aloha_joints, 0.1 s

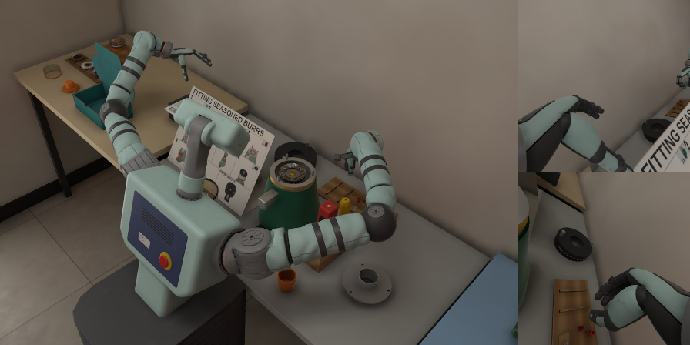R joints 111 67 -78 90 120 -67 23, 641 -144 168, -3 0 -100, 73 68 -2, 15, tips 13 26 104, 20 53 105, 5 54 105. L joints 42 91 15 66 159 -99 15, 538 484 313, 14 -60 -79, -89 27 -36, 81, tips 13 10 103, 18 -89 104, 3 -89 105. Torso joints 105. Base. Camera -411 -784 1193, 53 53 -66, 71 -70 1
[0.731, 1.591, 0.266, 1.152, 2.770, -1.720, 0.269, 1.00, 0.013, 0.010, 0.103, 0.018, -0.089, 0.104, 0.003, -0.089, 0.105, 1.945, 1.173, -1.359, 1.562, 2.090, -1.166, 0.408, 0.18, 0.013, 0.026, 0.104, 0.020, 0.053, 0.105, 0.005, 0.054, 0.105, 0.105, 0.000, 0.000, 0.000]

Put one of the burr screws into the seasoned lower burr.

[0.732, 1.591, 0.266, 1.152, 2.771, -1.720, 0.269, 1.00, 0.013, 0.010, 0.103, 0.018, -0.089, 0.104, 0.003, -0.089, 0.105, 1.827, 1.154, -1.293, 1.478, 2.174, -1.161, 0.112, 0.22, 0.012, 0.024, 0.104, 0.020, 0.054, 0.105, 0.005, 0.054, 0.105, 0.105, 0.000, 0.000, 0.000]
